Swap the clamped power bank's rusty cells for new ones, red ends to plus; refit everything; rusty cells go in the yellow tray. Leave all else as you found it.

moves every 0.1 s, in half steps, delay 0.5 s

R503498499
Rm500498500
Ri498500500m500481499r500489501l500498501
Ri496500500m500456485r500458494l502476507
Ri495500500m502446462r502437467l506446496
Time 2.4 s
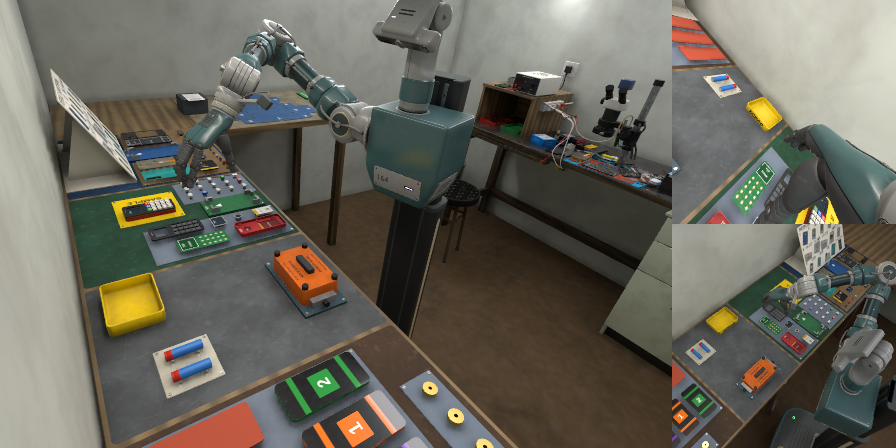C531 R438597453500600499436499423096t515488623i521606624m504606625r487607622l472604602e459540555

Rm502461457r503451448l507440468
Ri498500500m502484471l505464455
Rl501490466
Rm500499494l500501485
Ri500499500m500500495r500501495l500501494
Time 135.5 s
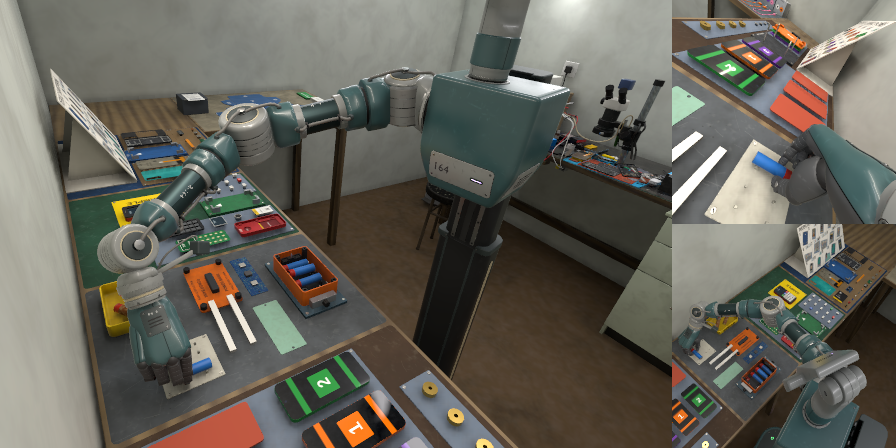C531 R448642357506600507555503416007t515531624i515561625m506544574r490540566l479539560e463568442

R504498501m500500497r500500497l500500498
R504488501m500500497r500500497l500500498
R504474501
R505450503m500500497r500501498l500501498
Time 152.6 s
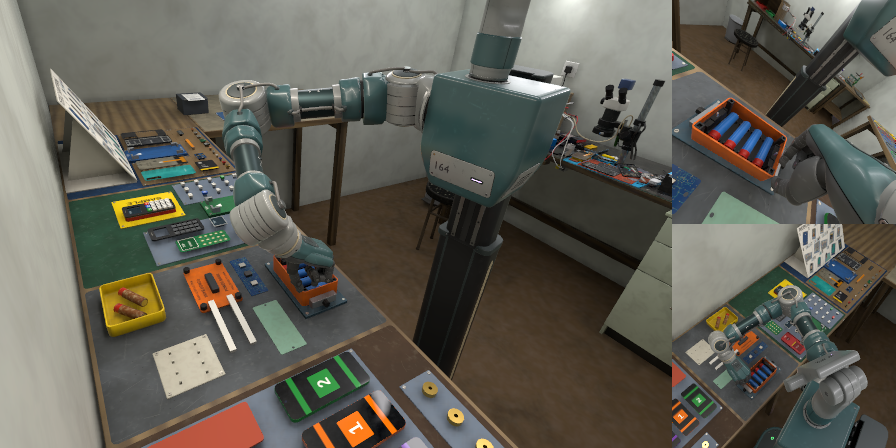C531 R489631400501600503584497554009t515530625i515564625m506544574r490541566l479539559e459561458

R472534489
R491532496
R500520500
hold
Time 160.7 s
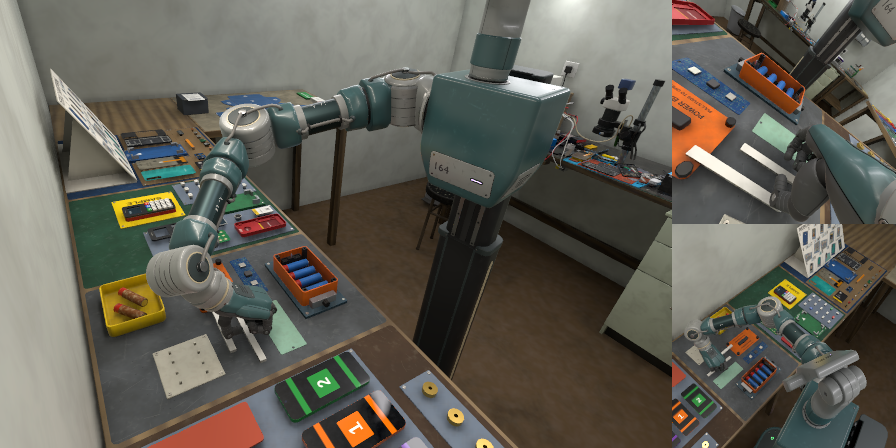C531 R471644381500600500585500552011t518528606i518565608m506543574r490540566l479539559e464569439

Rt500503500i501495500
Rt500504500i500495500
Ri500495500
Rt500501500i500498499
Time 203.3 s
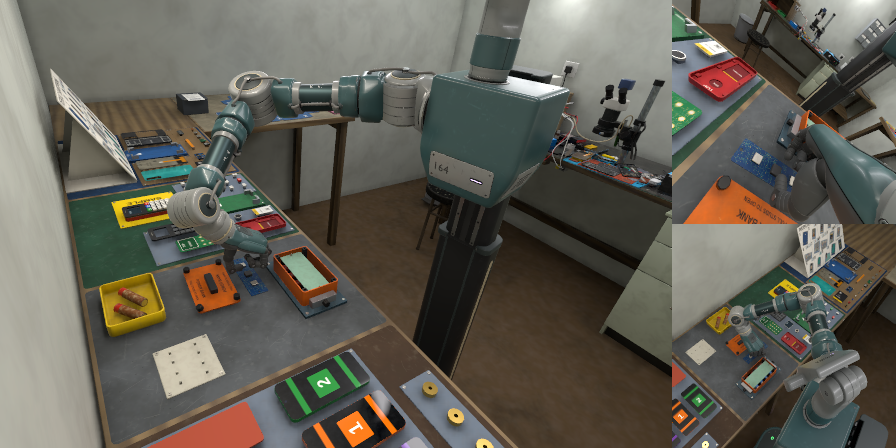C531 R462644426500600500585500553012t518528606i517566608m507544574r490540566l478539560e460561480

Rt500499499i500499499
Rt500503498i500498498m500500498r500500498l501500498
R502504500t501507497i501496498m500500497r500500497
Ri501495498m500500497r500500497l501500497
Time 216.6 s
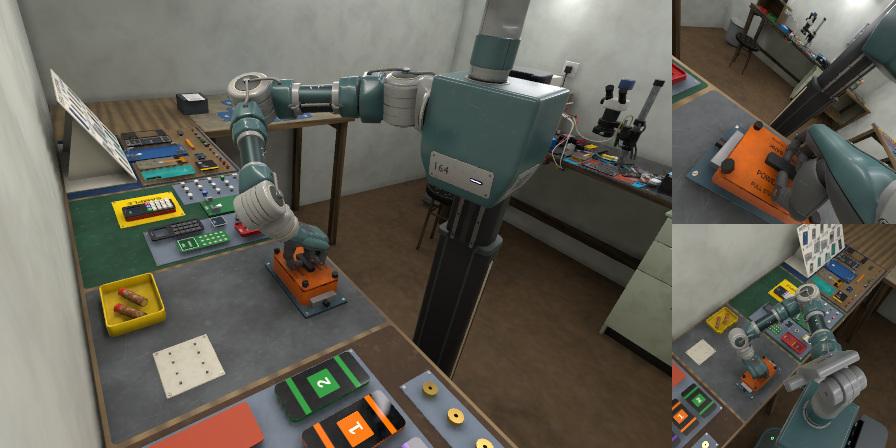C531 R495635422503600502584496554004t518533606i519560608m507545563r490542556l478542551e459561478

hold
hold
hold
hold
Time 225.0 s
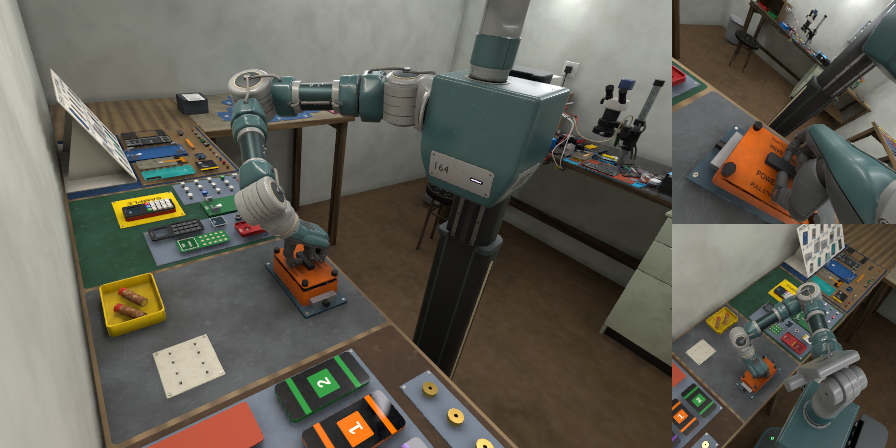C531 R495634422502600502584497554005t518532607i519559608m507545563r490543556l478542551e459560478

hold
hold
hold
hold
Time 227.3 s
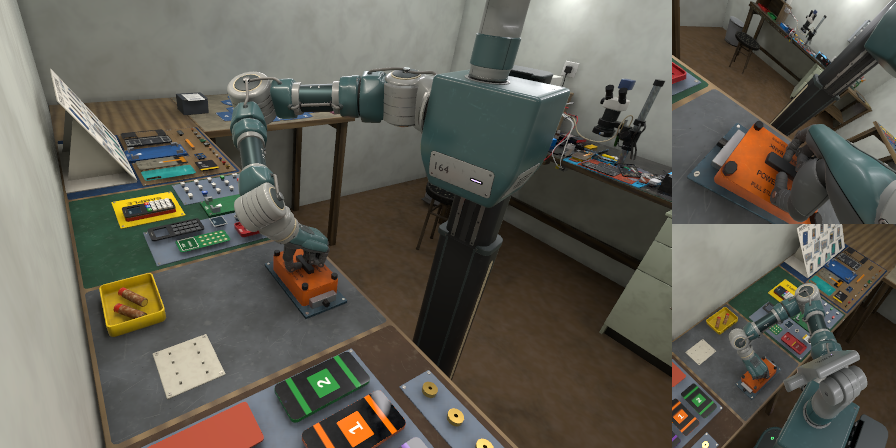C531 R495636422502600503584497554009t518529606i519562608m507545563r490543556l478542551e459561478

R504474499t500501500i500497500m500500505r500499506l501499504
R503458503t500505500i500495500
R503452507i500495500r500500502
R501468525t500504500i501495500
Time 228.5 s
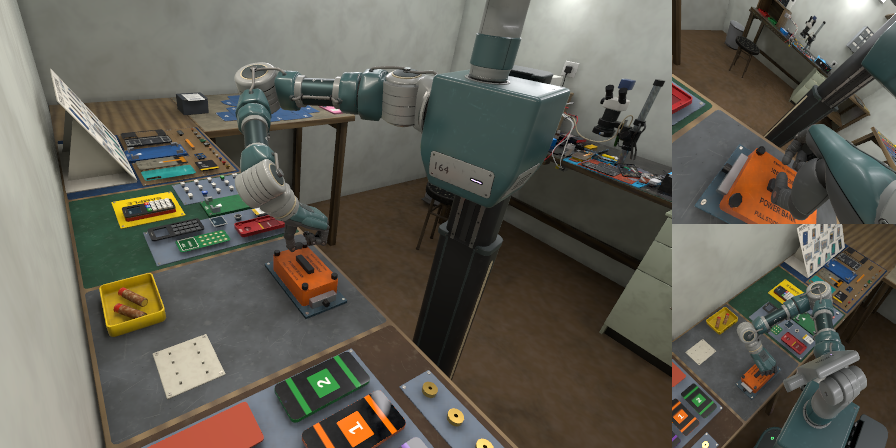C531 R494629435504600503584496554003t517532607i518557608m507544574r490540566l479539559e463557492

R504500499t500504500i500499500
R504508501t500505500
R504516501t500505500
R502520500t501502498i501497498m500500499r500500499l500500499
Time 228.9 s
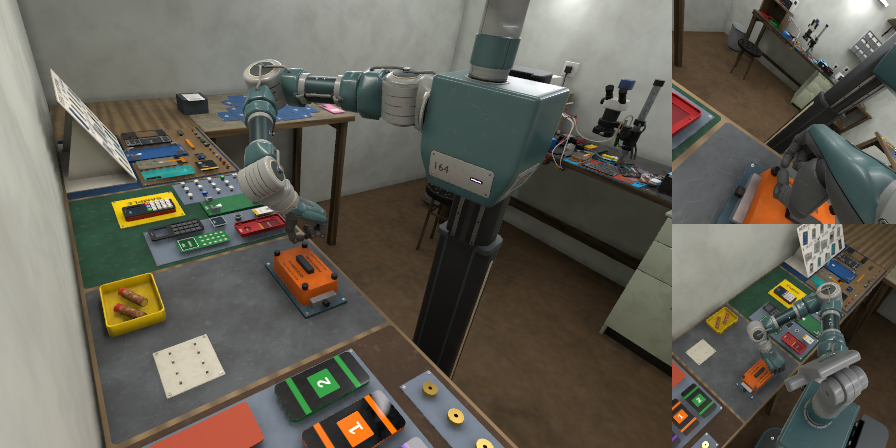C531 R493631441504600503584495555000t517537606i519552608m507544574r490540566l479539559e464557497

R502518498m500500497r500500497l500501498
R502518498t501501498l500500498
R502522500t502512493i502488493m500500497r500500497l500501498
R500528500t503521486i504481486m500500497r500500497l501501498
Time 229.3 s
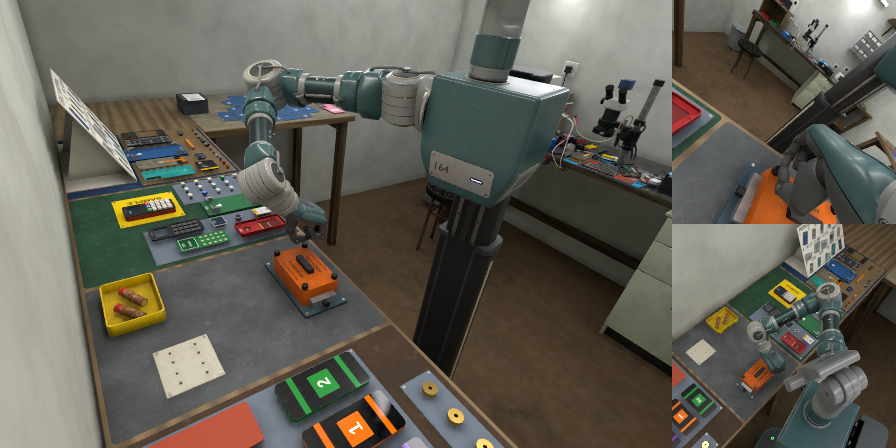C531 R493632441504600503584495555000t517540607i519552609m507544574r490540566l479539559e464557497

R500530500t505527481i505477481m500500497r500500497l501501498
R500530500t505526482i505477482m500500497r500500497l500501498
Rm500500497r500500497l500500498
Rm500500497l500500498
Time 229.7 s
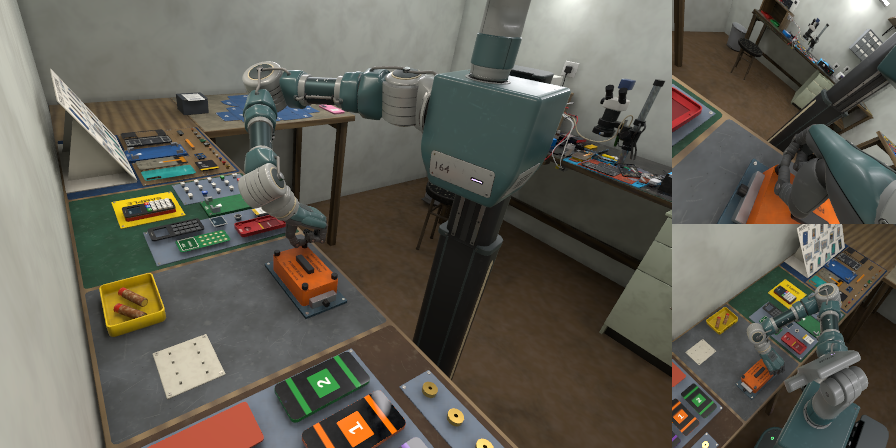C531 R493634441504600503584495555000t518540604i520551605m507544571r490540563l478539557e464558496

Ri505476483m500500497r500501498l500501498
R500528502t505525483i505477483l500500498
R500516502t503520489i503482490m500500501r500500501l500500501
R500504500t500499503i499500503m499500510r500499509l501498507
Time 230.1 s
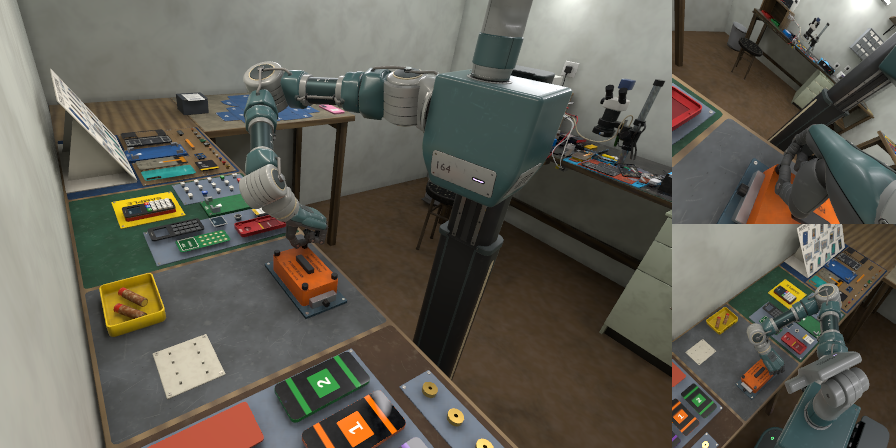C531 R494635441503600503584496555000t518541603i520551605m507544567r490540559l479541554e464558496

R498490500t500502503
R495478497t501502499i500498499r499500505e500488500
R479478483t503515491i503486491m500500499r499501499l500500499e495488493
R462486471t505524481i506478481m500500497r500500497l500500497e491492477
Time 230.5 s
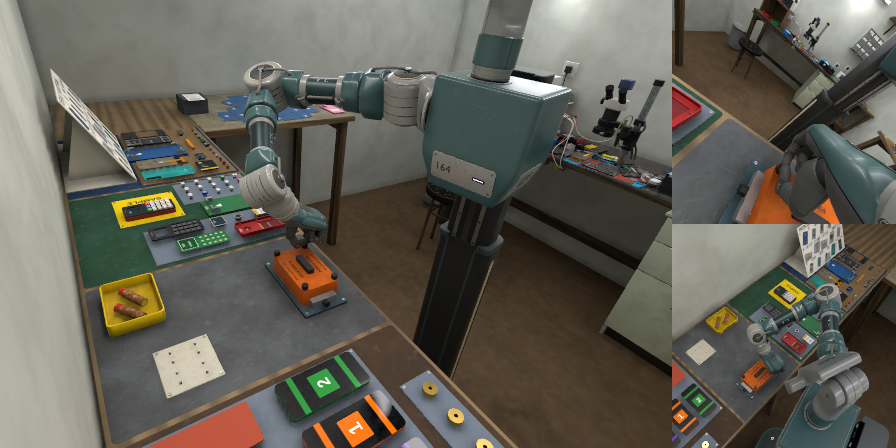C531 R493634441503600503584496555000t517541604i520551605m507544564r490541558l478541552e464558496

R446494459t505526479i506476480m500500497r500500497e487496466
R438498457m500500497r500500497l501501498
R452502467t505526478i506476479m500500497r500500497l501501498
R473506482t505524480i506478481m500500497r500500497l500501498
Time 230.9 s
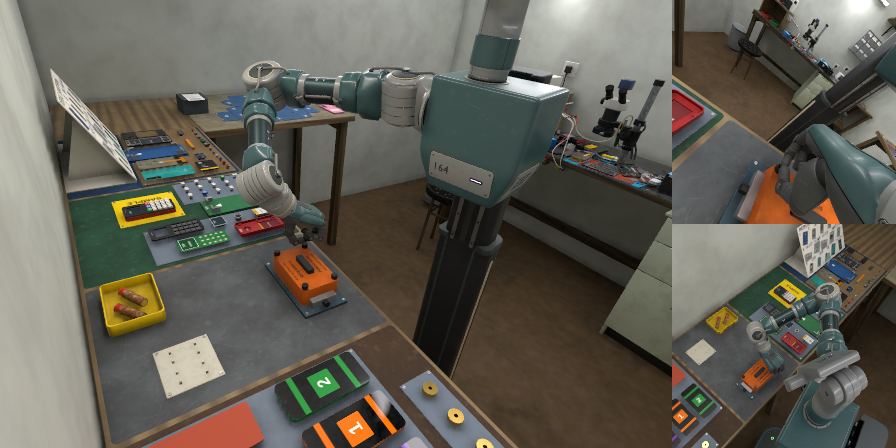C531 R491631440504600503584495555000t517541606i519551607m506543573r490540565l479539559e464557496

R493514494t504521483i505480484m500500497r500501497l500500498
R500522500t503517486i504484487m500500497r500501497l500500498
R504526501t502514489i503487490m500500497r500501497l500501498
R504524501t502511491i503490492m500500497r500501497l500501498
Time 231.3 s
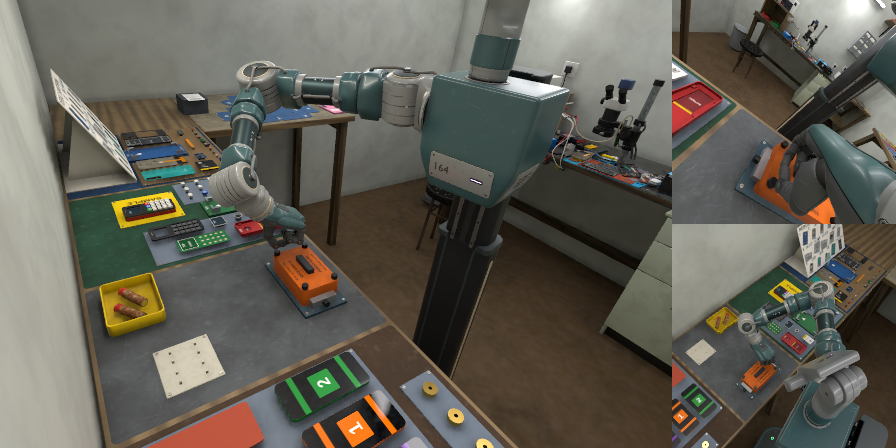C531 R479631431504600503584495555000t517542606i519551607m506543568r490540561l479540555e461556489

R502528500t504520484i505482485m500500497l500501498
R502532500t505526480i506478481m500501498r500501499
R502530502t505526482i506477483m500502499r499502499l500501499
hold
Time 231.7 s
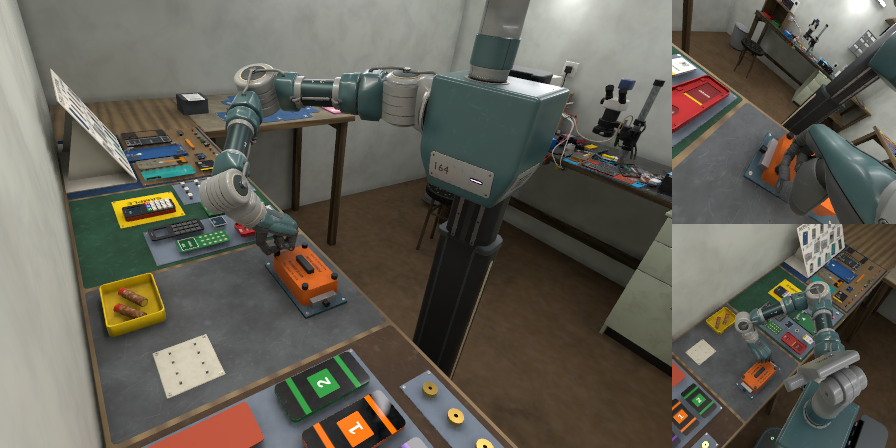C531 R478634431504600503584495555000t517542605i519551606m506544565r490541557l479541552e461558487

Rt500497503i500502503m500499512r500498510l501497509
Rt500500503i500499503m500498513r500497511
R503528503t500495503i499506503m500499506r500499506l500499505
R503516503t500494504m500500502r500500502l500500502
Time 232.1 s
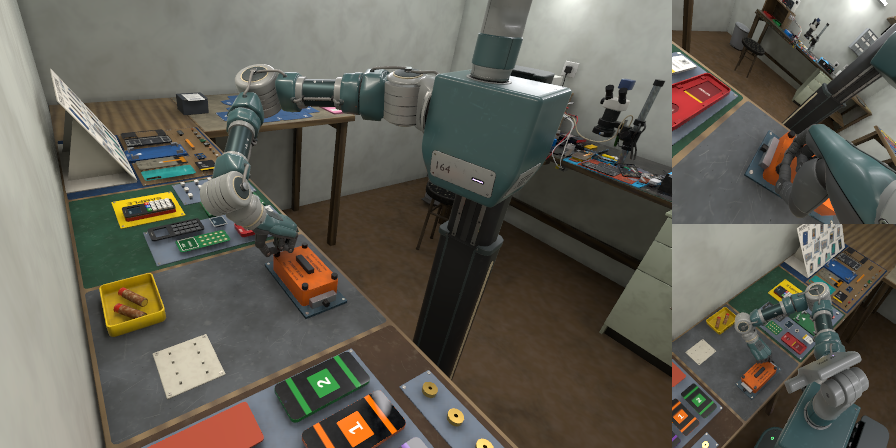C531 R478634431504600503584496555000t518542603i520552605m506545562r490543555l478542550e461558487

R503502503t500497504i499501504m500500502r500500501
R504486501t500499505
R508474494t500501503i500499503
R520476476t500504501i500497501
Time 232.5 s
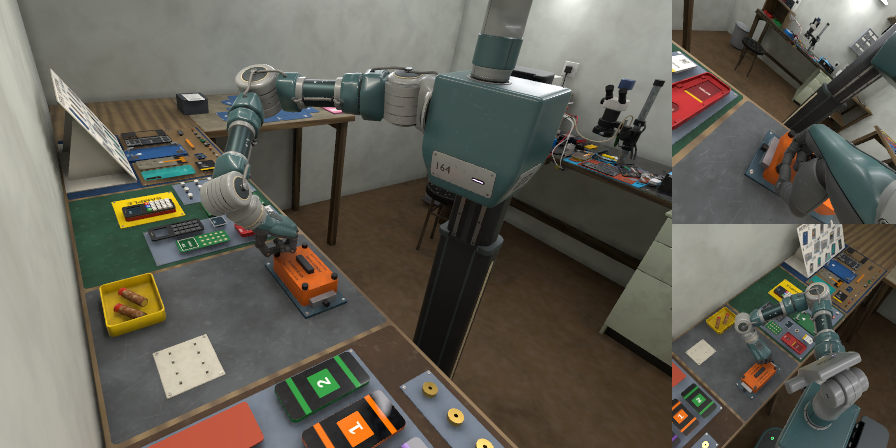C531 R478635431503600502584496555000t518542603i520553604m506543573r490540565l479539558e461558487

R535486455t502510494i502491495m500501498r500500499l500500499
R549496431t503520486i504481486m500500497r500500497l501500498
R558500417t505526477i505475477m500500497l501500497e488508419
R559500413t505525479i503477480m500500497r500500497e491508412
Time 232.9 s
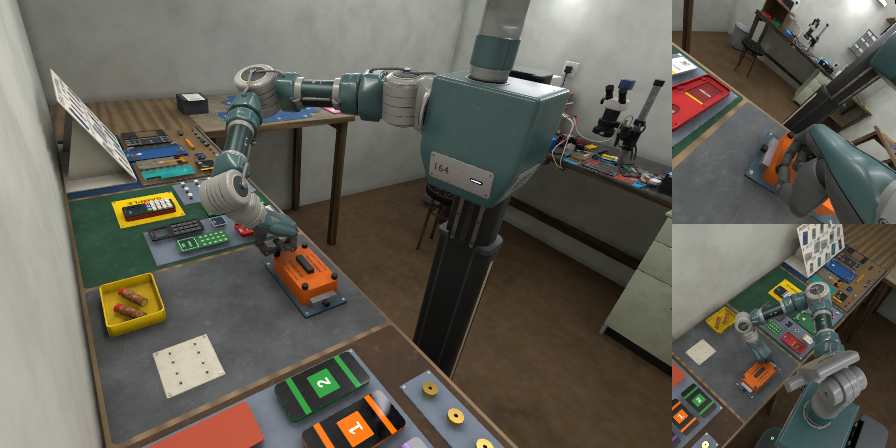C531 R478632431504600503584495555000t518540606i519554608m506543574r490540566l479539559e461558487

R556498418i505476479m500500497r500500497l501501497e496508417
R545502438t507524480i506478480m500500497r500500497
R529506462t505516488i504484488m500500497r500500497l500500498
R514514483t504512491i503488491m500500497r500501497l500500498
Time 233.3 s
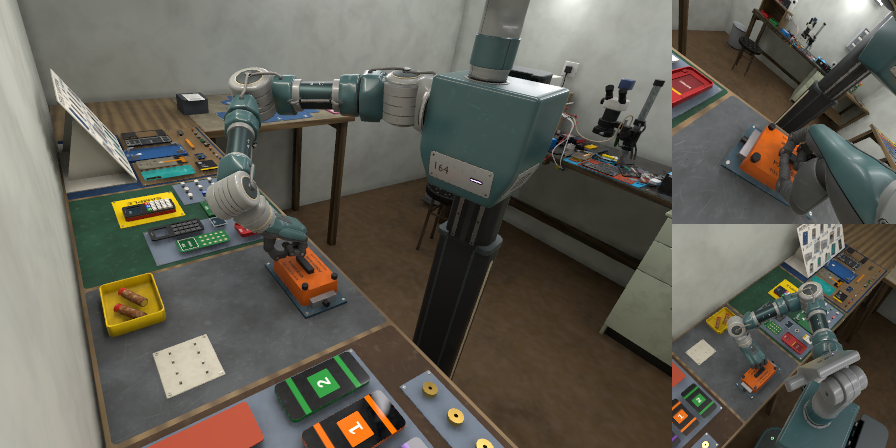C531 R487631418504600503584495555000t516543605i520551607m506543572r490540563l479539557e459559475

R505522495t503509493i503491493m500500497l500500498
R502524500t503506495i502494495m500500497r500501497l500501498
R502522500t502502498i502498498m500500497l500501498
R502528500t502504498i501496498m500500497r500501498l500501498
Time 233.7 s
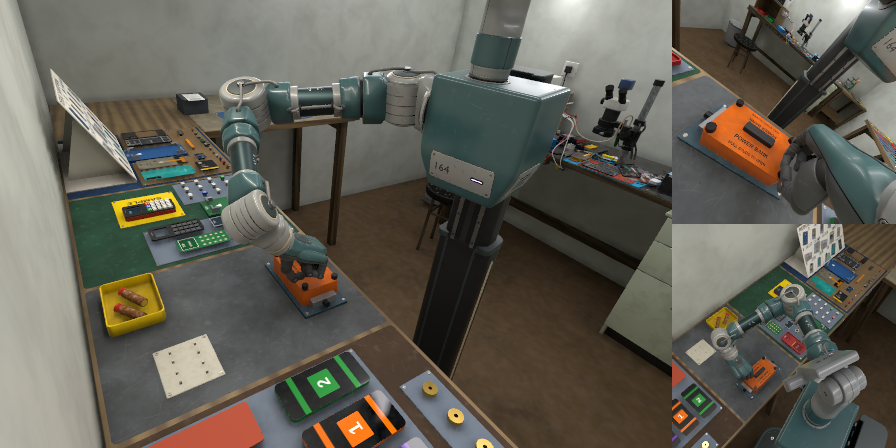C531 R496631405504600503584495555000t516543606i519551608m506544568r490540560l479540554e459561461

R502530502t503515491i501487492m500501499r499502500l500501500
R500530502t505523484i503479485m500501501
Rt506525483i504477483m500501501
Rm500501500
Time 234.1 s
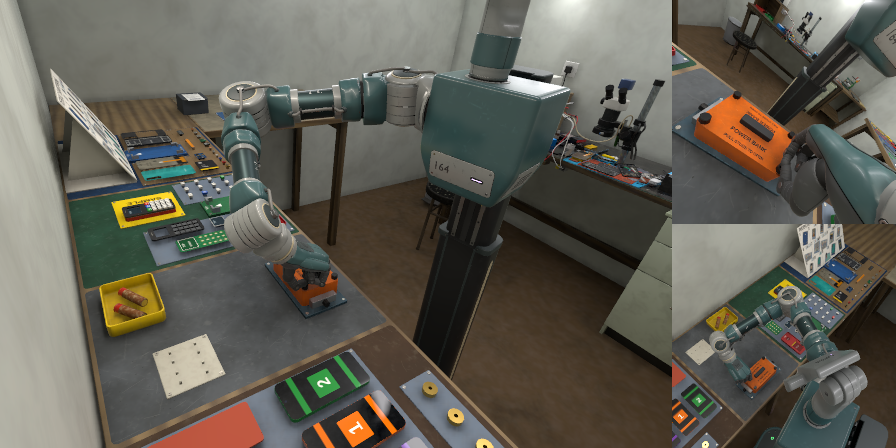C531 R496634404504600503584495555000t517542604i522551606m507544564r490541556l479540551e459562460

Rt502499504i500499503m500499511r501497510l501498508
R502528500t502493504i499506503m500499508r501498507l501498506
R502518500m500500506r500499504
R502502500t502497504i499501504m500500503r500500503l500500502
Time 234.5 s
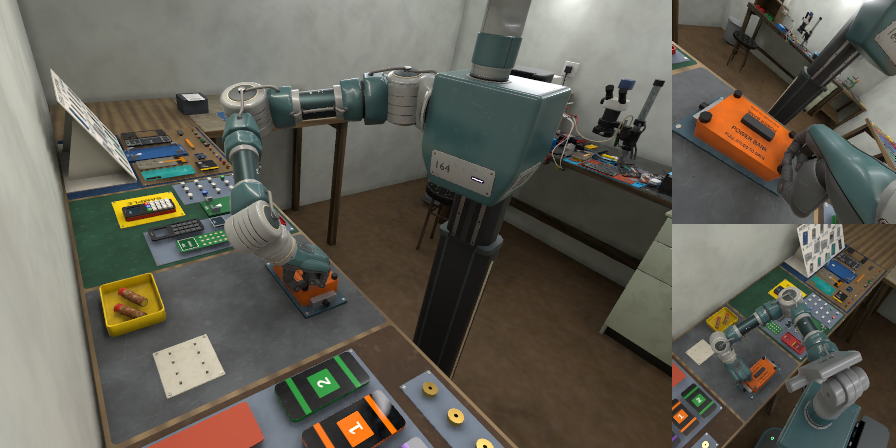C531 R496634404504600503584495555000t515543602i520552605m507545564r489543557l478541551e459563459

R503486503t502499505
R511476507i499499503l500500502
R529476517t500503501i500497501
R547486529t501510494i502490494m500500499r500500499l500500499
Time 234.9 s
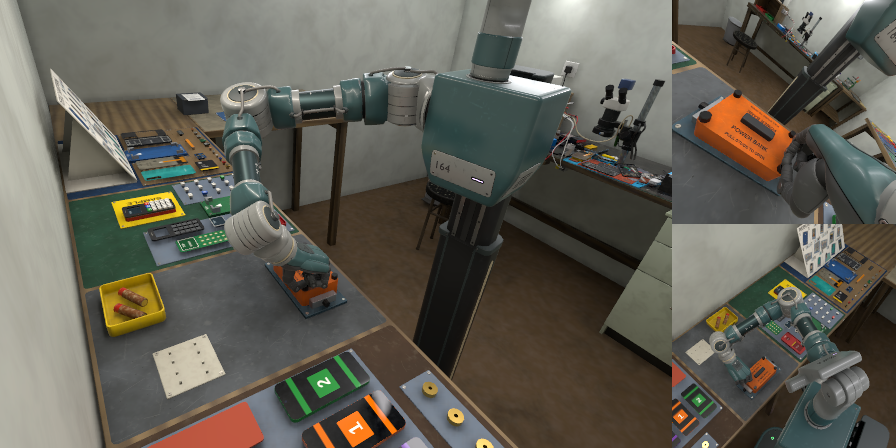C531 R496635404504600503584495555000t516541602i520553604m507544572r490541564l479539557e459563459

R562494541t503520486i504482486m500500497r500500497l501500497
R566498544t505527477i506476477m500500497
R552502532t506526478i506477479m500500497r500500497l501501497
R531508517i506476479m500500497r500500497
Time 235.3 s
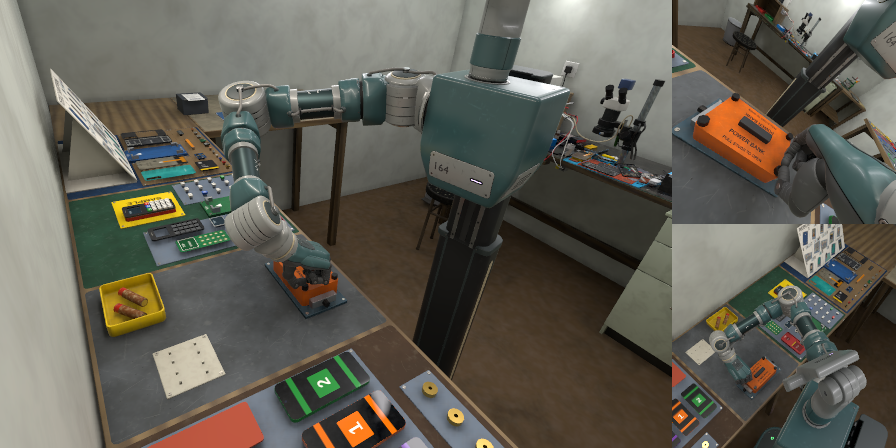C531 R498631405504600503584495555000t517540607i519553608m507543574r490540566l479539560e459561461

R515516506t505522482i505479483m500500497r500500497l500500498
R505522503t504518485i504483486m500500497r500500497l500500498e500504498
R502524500t503514489i503487490m500500497r500500497l500500498
R502522500t502510492i502491493m500500497l500501498
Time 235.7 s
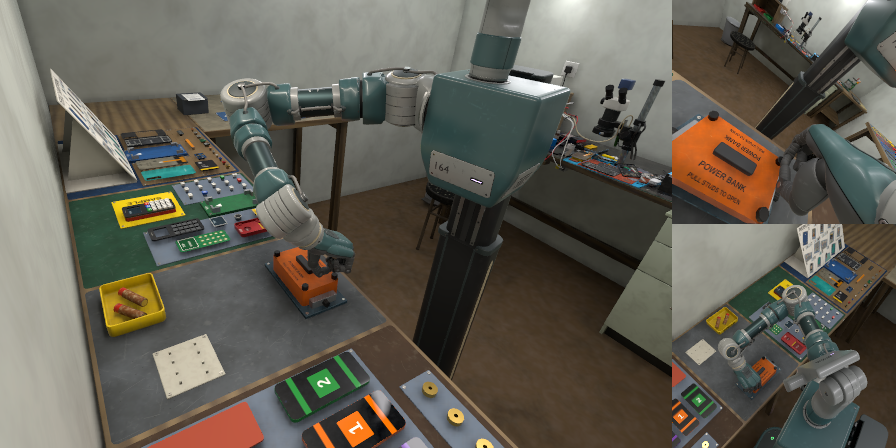C531 R510631413504600502584495555000t517543606i519552607m507543570r490540563l479540556e459562465

R502528500t504518486i504483487m500500497r499501497l500501498
R502532500t506525480i506477481m500500497l500501498
R500530500i505477483m500501498
Rt505526482r500501499l500501499
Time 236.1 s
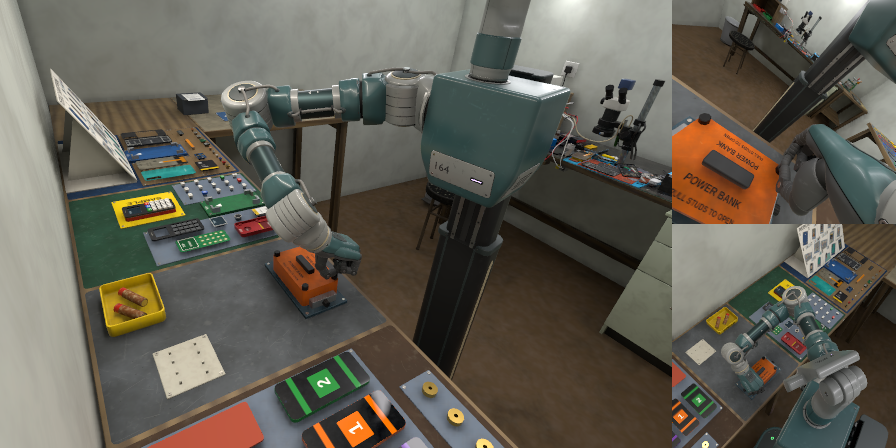C531 R511634414504600503584495555000t517542605i519552607m507544567r491540559l479540554e459563465

Rt500497503i499501503m499500511r500499509l501498508
Rt500500503i499499503
R500528502t500494503i499506503m500500506r500500505l500499504
R500518500m500500502r500500502l500500502
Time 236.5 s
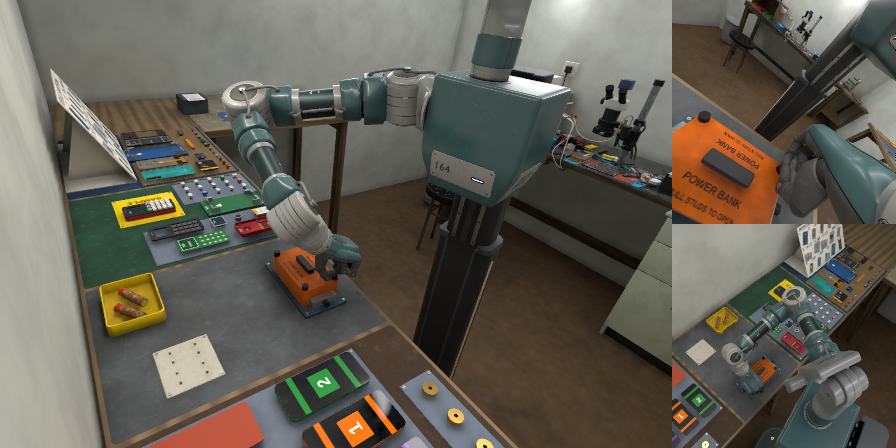C531 R511634414504600502584495555000t517542603i520552605m507544563r490541557l478541551e459563465

R502504500t501493505m500500502
R502484500t501492506
R500464500t500488506i498508504
R506448493t500486502i498511501
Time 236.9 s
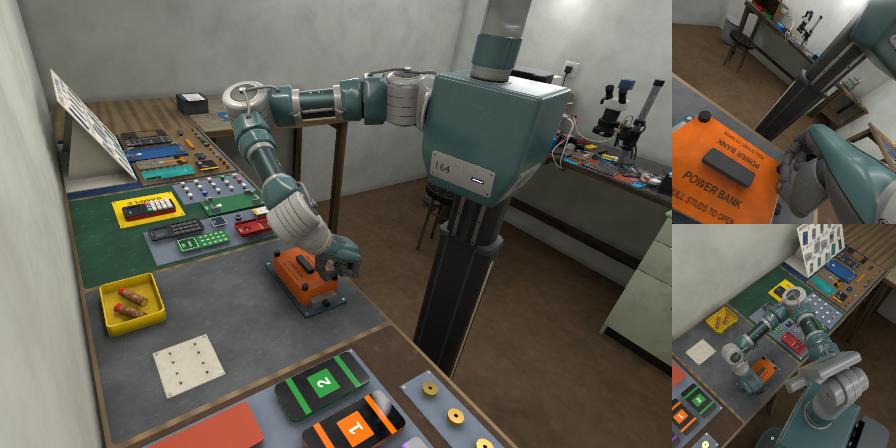C531 R511635414504600502584495555000t517542602i520553603m506544573r490540564l479540558e459563465

R512440484500500502500t499487500i498513500
R521440464497500505500t499493500
R527438447496500507500t499498499
R528434447497500505500i500501500
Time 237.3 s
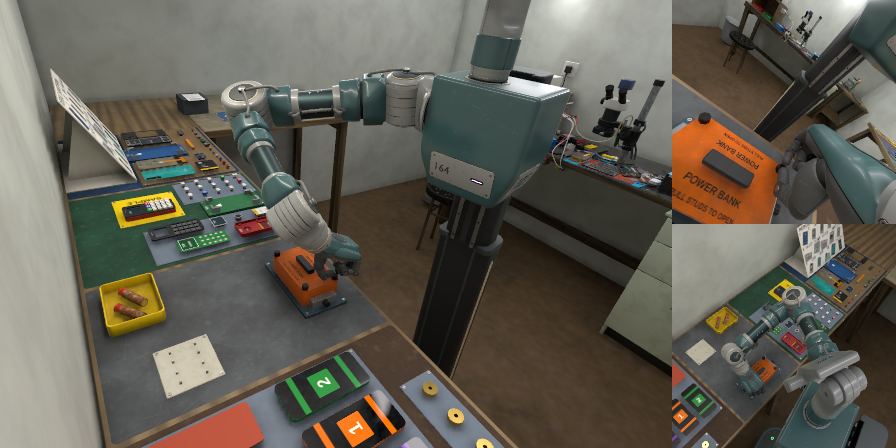C531 R511632414504600503584495555003t518534607i518559608m506543575r490540566l479539559e459562465

R526434457
R520448474500500502500
R514468485e502480480
R506486493e499486496
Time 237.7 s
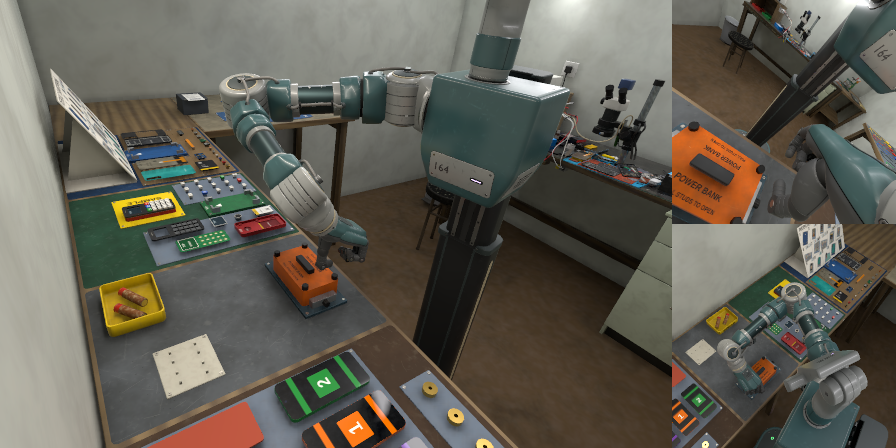C531 R514619407501600501584498555020t517522608i517572608m506543575r490540566l479539559e458557459

hold
hold
hold
hold
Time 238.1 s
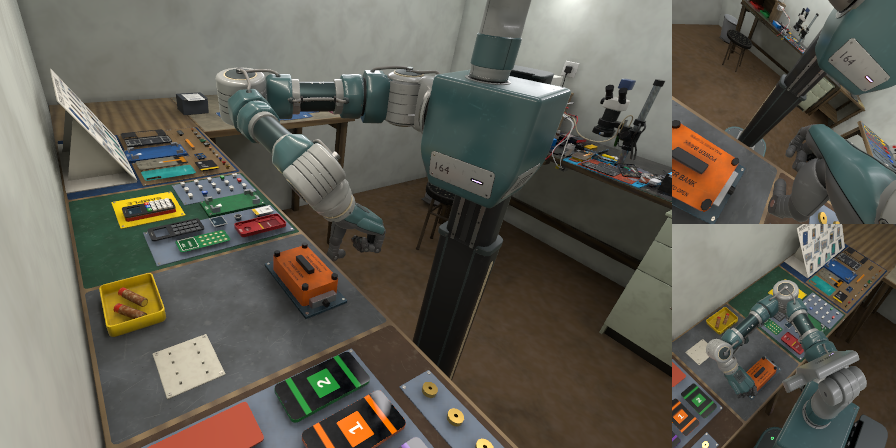C531 R518608400499600500584500555020t517523607i517572608m506543575r490540566l479539559e459552452

R504500499
hold
hold
hold
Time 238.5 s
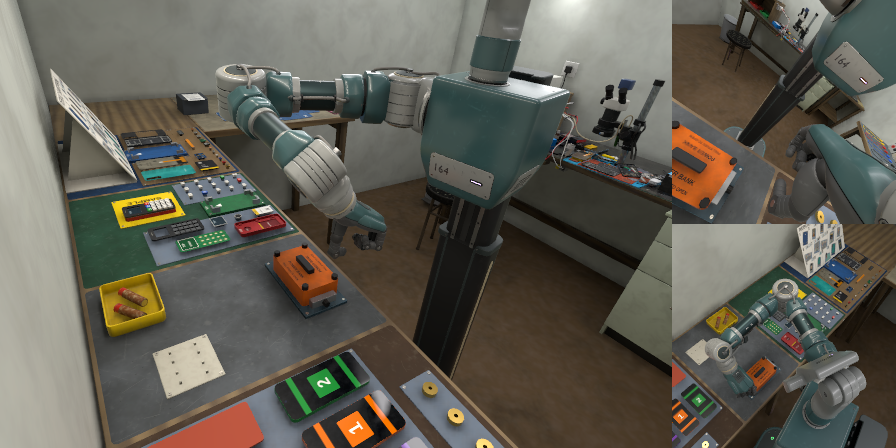C531 R518608400500600500584500555020t517523607i517572608m506543575r490540566l479539559e459551452

hold
hold
hold
hold
hold
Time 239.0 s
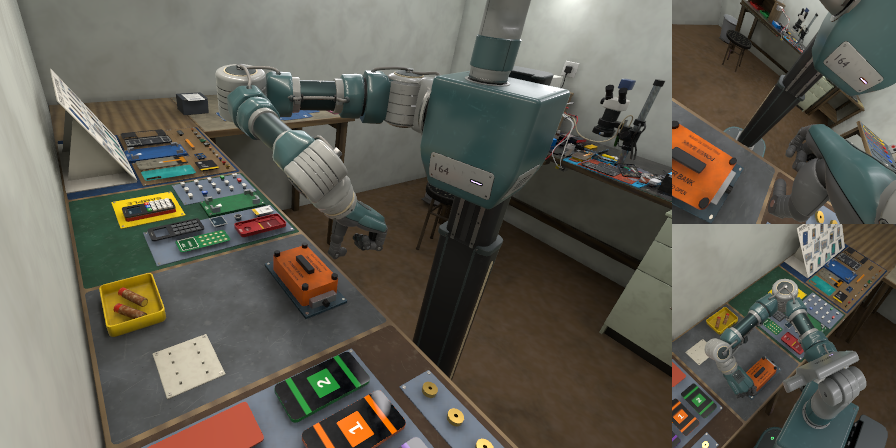C531 R518608400500600500584500555020t517523607i517572608m506543575r490540566l479539559e459551452

hold
hold
hold
hold
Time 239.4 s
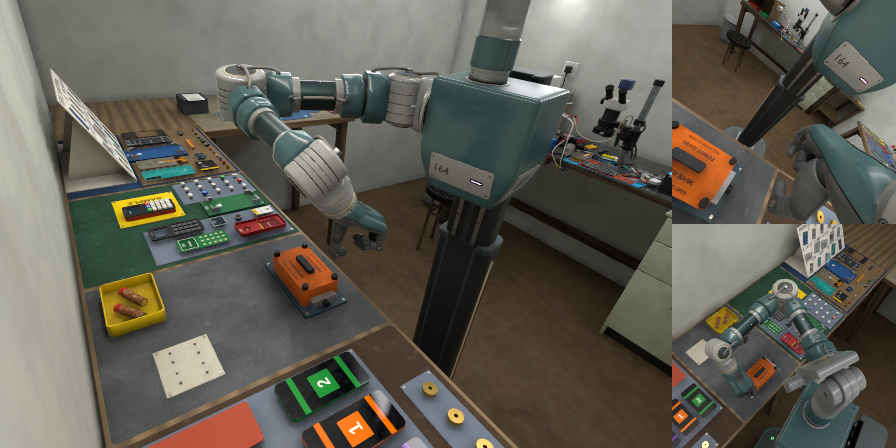C531 R518608400500600500584500555020t517523607i517572608m506543575r490540566l479539559e459551452

hold
hold
hold
hold
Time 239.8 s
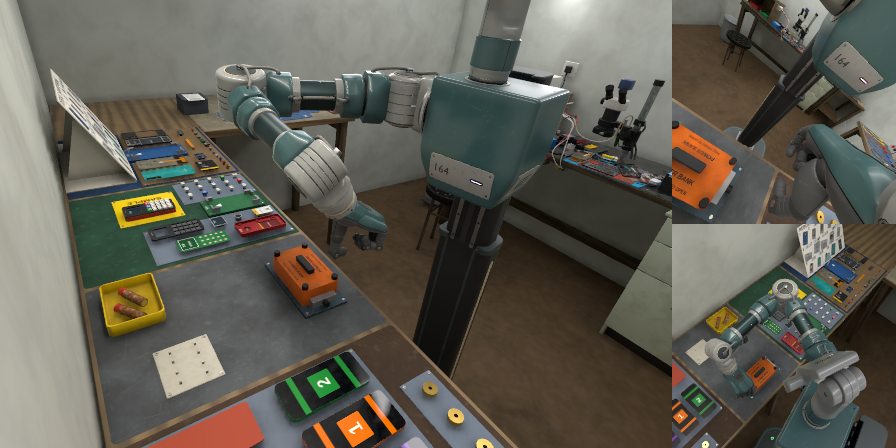C531 R518608400500600500584500555020t517523607i517572608m506543575r490540566l479539559e459551452

done
